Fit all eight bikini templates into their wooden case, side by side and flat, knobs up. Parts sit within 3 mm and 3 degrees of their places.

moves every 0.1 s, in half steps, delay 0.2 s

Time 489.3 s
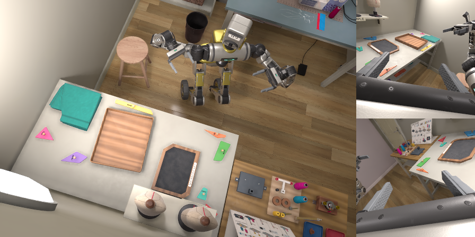C570 R544833452555531423417522449110e499877530 L654831432407518469469506595110e733884468

hold
R500496500 L500496500
R500488500e500488500 L500488500e500488500
R500476500e501474502 L500476500e500476500
R500464500e500464500 L500464500e500464500
R500454500e498458495 L500454500e499456498
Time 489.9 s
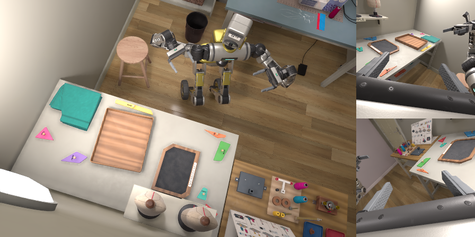C570 R544831452555531423417522449110e499876530 L654829431407518469469506595110e733883468

R500448500e497452493 L500448500e498450496
R500454500e499454498 L500454500e499454498
R500460500e501460502 L500460500e500460500
R500460500e501460502 L500460500e501460502
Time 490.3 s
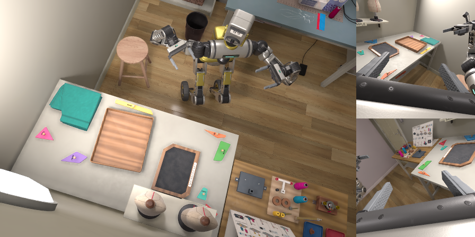C570 R544820452555531423417522449110e498865529 L654817431407517469469506595110e733871468

R500456500e500456500 L500456500e500456500
R500456500e500456500 L500456500e500456500
R500458500e500458500 L500458500e500458500
R500458500e500458500 L500460500e500460500
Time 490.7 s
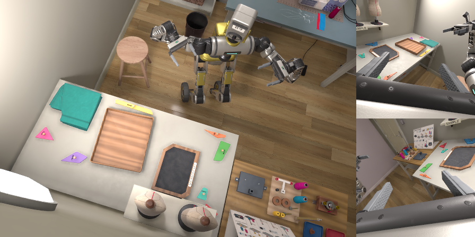C570 R544810452555531423417522449110e499855529 L654808431407518469469506595110e733862468

R500460500e500460500 L500460500e500460500
R500462500e500462500 L500460500e500460500
R500462500e500462500 L500460500e500462500
R500462500e501462502 L500462500e501462502
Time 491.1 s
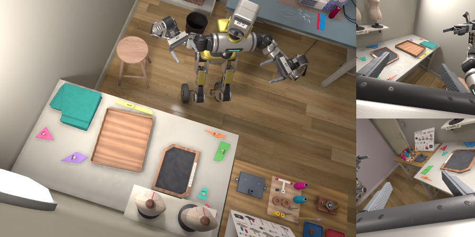C570 R544801452555531423417522449110e498846529 L654799431407518469469506595110e733853468

R500458500e501458502 L500460500e501460502
R500462500e502460505 L500462500e502462504
R500470500e505466511 L500470500e502468505
R500482500e503478507 L500484500
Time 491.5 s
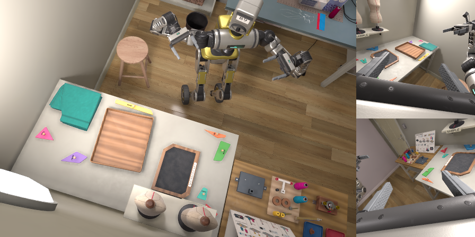C570 R544793452555531423417522449110e499837529 L654790431407517469469506595110e733844468

hold
hold
hold
hold
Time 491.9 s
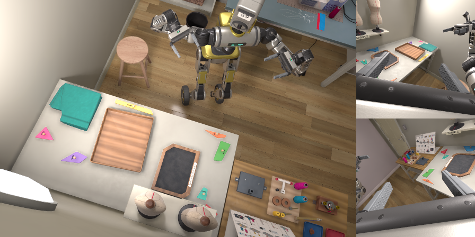C570 R544791452555531423417522449110e499835530 L654788431407518469469506595110e733842469

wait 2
R499500498
R498498495499500503500
R493496490500500504500
R492494486499500507500e497486497
R490494483499500507500e497482499
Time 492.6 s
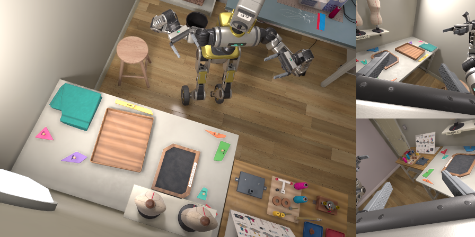C570 R544791451555531423417521449110e499835530 L654788431407518469469506595110e733842468

R487492477497500508500e497476493
R485492472498498510500e493478485
R483492468497498512500e494472481
R481492463498498514500e494470483 Le500496500
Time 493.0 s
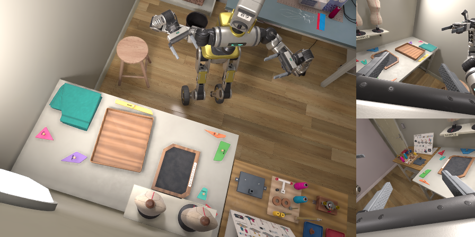C570 R541789447553533422416515449110e498829528 L654788432407517469469506595110e733842468

R478494457498498514500e495470478
R477496453498498514500e495470474
R476500447497498517500e495472474
R475504443497496517500e495472465
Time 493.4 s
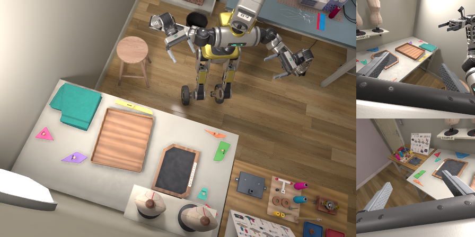C570 R537788438551538423416505447110e496823523 L654788431407518469469506595110e734842469

R474508437497496517500e495478465
R471516432498496516500e496480462
R468524429498496516500e497482460
R465532428500496515500e497488455
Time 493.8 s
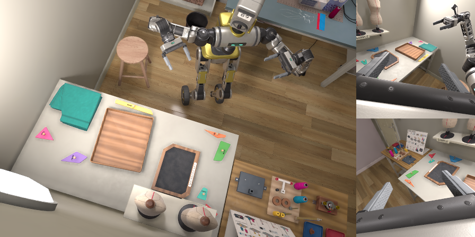C570 R532789427549542423417495444110e496819517 L654788431407517469469506595110e734842469

R463542429500496515500e498494457
R459552429500496515500e499500454
R457564429502496514500e500506456
R454574431504496514500e501512453
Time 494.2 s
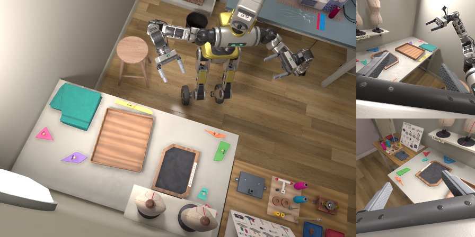C570 R523797409546548426421484441110e495816505 L654788431407517469469506595110e734842469

R450582437506498513500e503518457
R448586447507498510500e504524465
R446586458506500508500e501530469
R444588468506502504500e502534475
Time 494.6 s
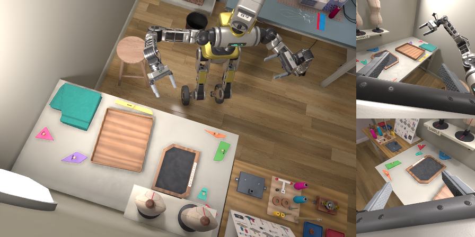C570 R513814395543555429425479438110e495820495 L654788431407518469469506595110e734842469

R442590478507502501500e504540479 Le497500499
R438596489509504500500e503542483 Le500500500
R435602501511506500500e504540494
R434602510510508498500e504542498
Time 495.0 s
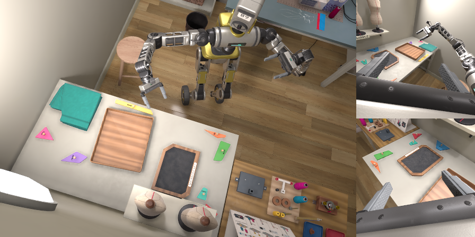C570 R500833389541560431425480437110e496829491 L654788431407518469469506595110e734842468

R435604521512508497500
R435606531513510499500
R437604541513510499500
R441600549513510499500
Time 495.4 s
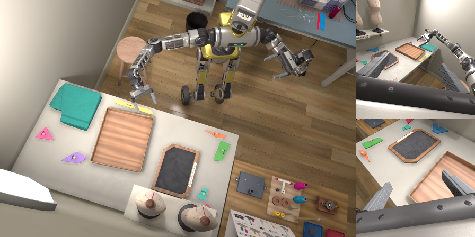C570 R488853391539564434422486440110e496836490 L654788431407518469469506595110e734842469

R445592553513510499500
R449584558513510499500
R454576558513508499500
R460568557511508500500
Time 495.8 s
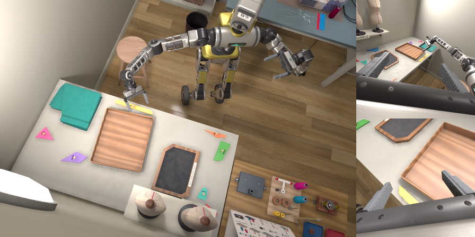C570 R473877403535570438417493445110e498846495 L654788431407518469469506595110e734842469

R467558552511508500500
R471550548508506499500
R477538541506504499500
R484530533506504499500
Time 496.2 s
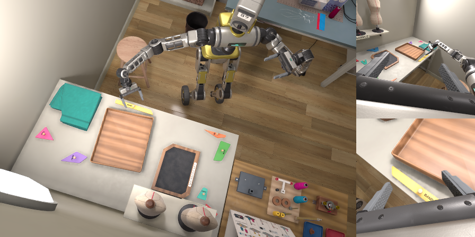C570 R465891415532574441413498450110e498849499 L654788431407517469469506595110e734842469

R488520523504504500500
R492512512503502501500
hold
R501500502
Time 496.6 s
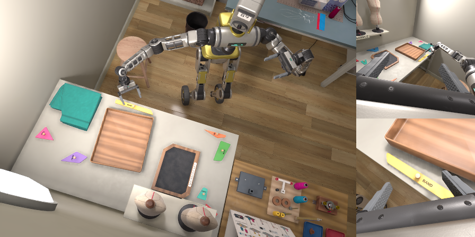C570 R461897421531576443412500452110e498850500 L654788431407517469469506595110e734842469

hold
R500500500
R500502496500500500460
R506516484500500500460
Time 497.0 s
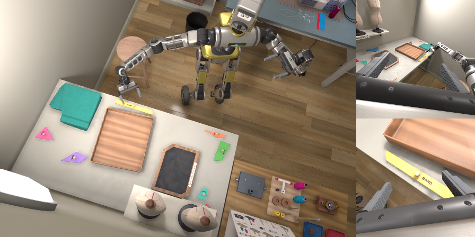C570 R461897422531577444412500452110e498851501 L654788431407517469469506595110e734842469

R510534474500500500460
R511542471500500500460
R512540473500500500463
R510532482
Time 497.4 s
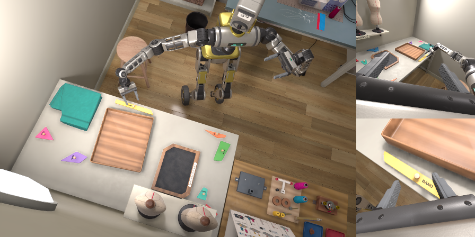C570 R463902418531577444412500452057e500852496 L654788431407518469469506595110e734842469

R506520489
R504508494
R501502497
hold
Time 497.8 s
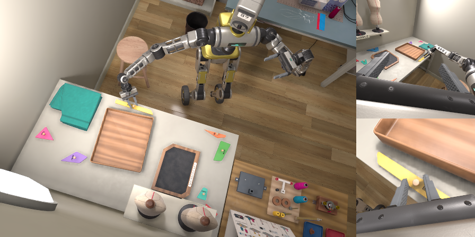C570 R464908415531577444412500452033e501854493 L654788431407518469469506595110e734842469

R500500500500500500467
hold
hold
hold
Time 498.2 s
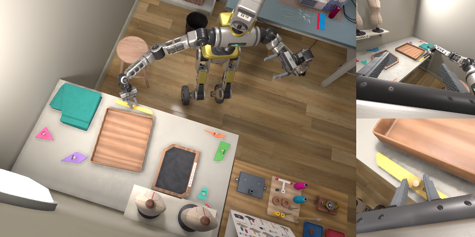C570 R464908414531577444412500452014e501854493 L654788431407518469469506595110e734842469

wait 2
R501476502
R501448502
R503426501
R508420499
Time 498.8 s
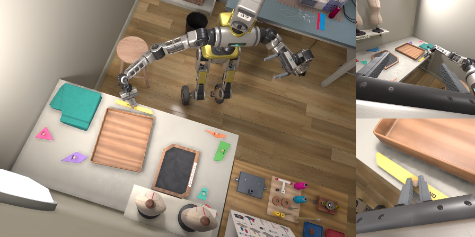C570 R465905415531577444412500452013e500852495 L654788431407518469469506595110e734842469

R514434498
R520456500
R513480501
hold
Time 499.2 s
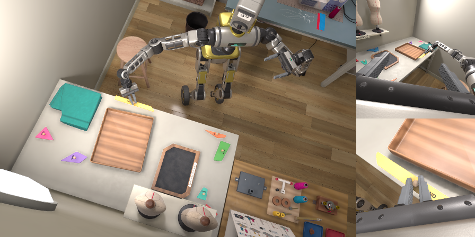C570 R466891414530577444412500452013e498848499 L654788431407517469469506595110e734842469

hold
R500500500
hold
B500500498
B500500492
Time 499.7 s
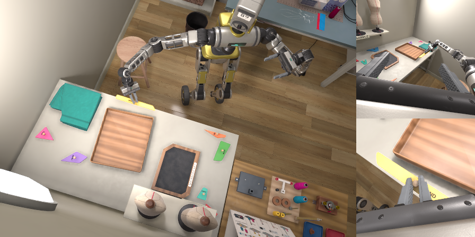C570 R468888414531577444412500452013e498848501 L654788431407518469469506595110e734842469

B501500482
B502500472
R498500501 B502500463
B503500455
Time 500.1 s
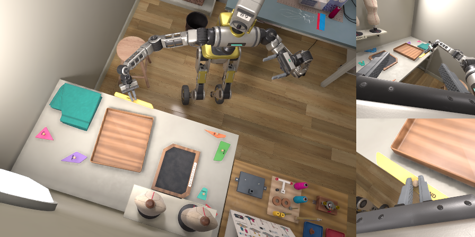C570 R463888422528577442410500457013e497848507 L649788430405517473474506596110e731842463

R499500503 L498498501 B503500448
B503500441
B504500435
R498500501 L498500501 B504500429
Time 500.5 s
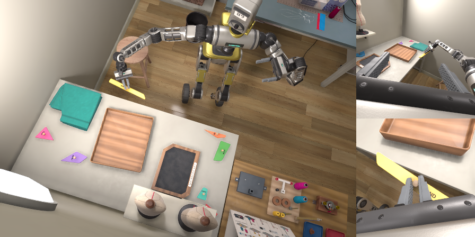C570 R451888443520577439405500469013e496848519 L637788426403518486487506599110e724842450

B504499425
B504499422
B505500420
R502500501 B505500419
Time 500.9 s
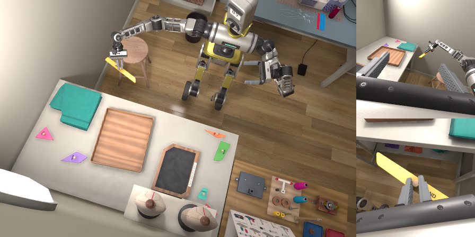C570 R436889486504577436400500493013e499848552 L612788424402518510512506599110e700842424

B505500420
B504499421
B504499424
B504500427
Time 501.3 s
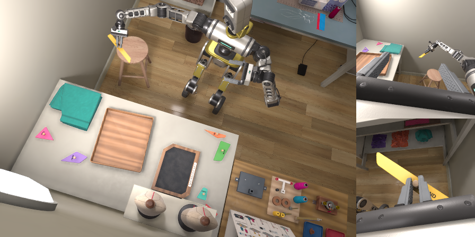C570 R432889525490577436401500515013e507848573 L591788426407518531533506594110e680842410

B504500432
B504500438
R498500499 B503500444
R499500498 B503500451
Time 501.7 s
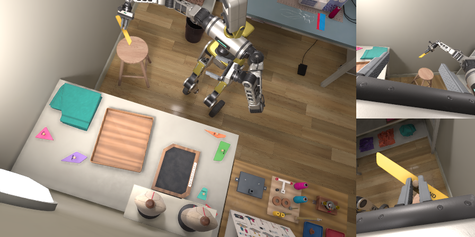C570 R438888568476577440407500538013e524848600 L568788435417518552554506584110e648842396

B502500460
B502500469
R500500498 L502500498 B501500477
B501500486
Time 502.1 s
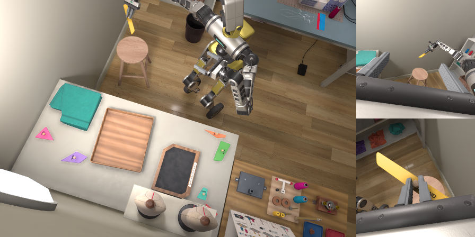C570 R445888590468577444413500549013e534848610 L558788441424518563564506576110e631842393

R498500498 L502500498 B501500496
R498500498 B507500505
B516500512
B526500518
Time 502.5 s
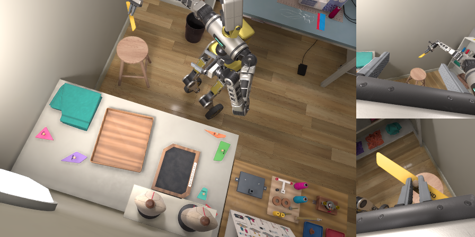C570 R446888593467577445414500551013e535848611 L556788442425517564566507575110e628842392

B536501525
R498500498500498500500 B544501531
L499502496 B552502536
R498500498 B558502540
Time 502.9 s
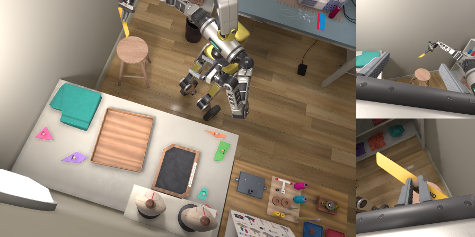C570 R432889575471577443411500546013e523848601 L551788431421518559561507579110e627842387

B562503544
B565503546
R501498498 B567503548
B568503548
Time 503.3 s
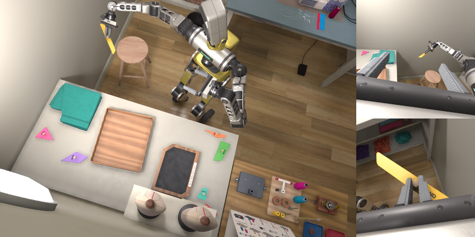C570 R403889528480577439405500532013e487847564 L542788402414518547549506587110e623842369

B566503547
B563503545
B559502542
B554502538
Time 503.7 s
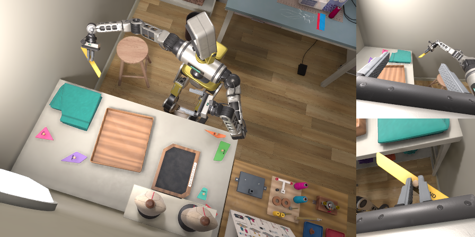C570 R384889483488577437402500519013e465847535 L537788376408518536538506592110e622842356

B547501533
R501500503 B539501528
B531501522
B521501515
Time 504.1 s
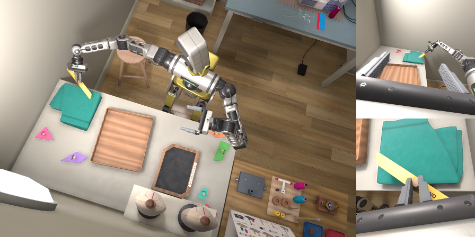C570 R372889443495577436400500508013e446847501 L536788353405518526527506596110e622842342

R501498503 B511500508
B502500505
L499498504 B498500510
B496500521
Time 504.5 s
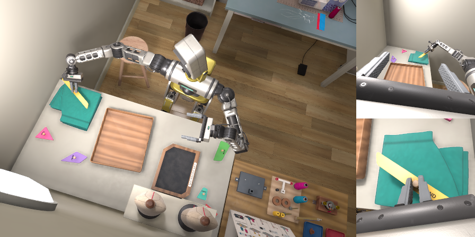C570 R369889428497577436400500504013e439847486 L536788346404518522523506597110e624842336

L501500498 B495499533
R501498498 B494499544
R501498498 B492499553
L503500500 B491500561
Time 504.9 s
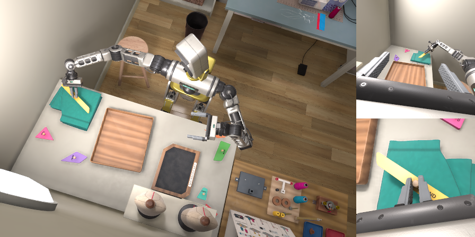C570 R371889413503577436400500495013e436847477 L546788346402518513514506599110e634842345

R500500497 B490500568
B489499573
B489499576
B488499578
